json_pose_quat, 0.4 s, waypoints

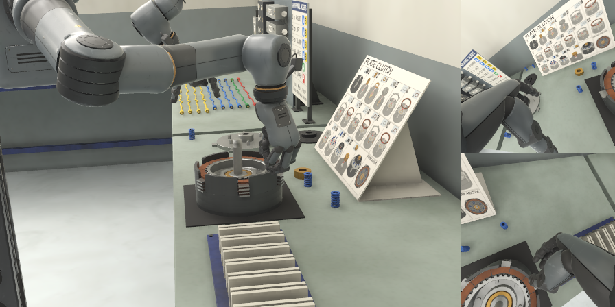R 479 -331 135, -15 60 -79, 28 -74 -61, 23, tips 16 27 124, 25 68 126, 6 64 124, -13 40 66. L 423 43 204, 0 0 -100, -97 -23 0, 71, tips 17 13 122, 29 -105 124, 6 -44 75, -13 -40 67. Base. Camera 66 -1381 493, 29 91 -29, 95 -31 -4
{"right": {"position": [0.479, -0.331, 0.135], "rotation": [0.324, -0.933, -0.156, 0.024], "gripper": 0.023, "thumb": [0.016, 0.027, 0.124], "index": [0.025, 0.068, 0.126], "middle": [0.006, 0.064, 0.124], "ring": [-0.013, 0.040, 0.066]}, "left": {"position": [0.423, 0.043, 0.204], "rotation": [0.001, 0.783, -0.622, -0.001], "gripper": 0.071, "thumb": [0.017, 0.013, 0.122], "index": [0.029, -0.105, 0.124], "middle": [0.006, -0.044, 0.075], "ring": [-0.013, -0.040, 0.067]}, "base": [0.000, 0.000, 0.000]}

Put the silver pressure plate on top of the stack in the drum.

{"right": {"gripper": 0.070, "thumb": [0.017, -0.012, 0.122], "index": [0.029, 0.105, 0.124], "middle": [0.006, 0.045, 0.080]}, "left": {"thumb": [0.017, 0.013, 0.121], "middle": [0.006, -0.043, 0.074]}}
